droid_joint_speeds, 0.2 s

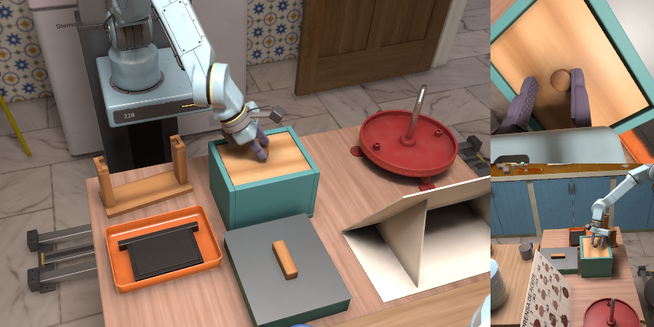R joints -3 38 10 90 23 44 88, 656 189 168, 23 49 -84, 91 -42 1, 42. Torso joints 483. Base. Camera 1419 -117 878, -70 25 -67, 31 95 2

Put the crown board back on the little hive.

[-0.14, -0.10, -0.19, -0.05, 0.02, -0.02, 0.36, 0.42, 0.000, 0.000, 0.000, 0.00]
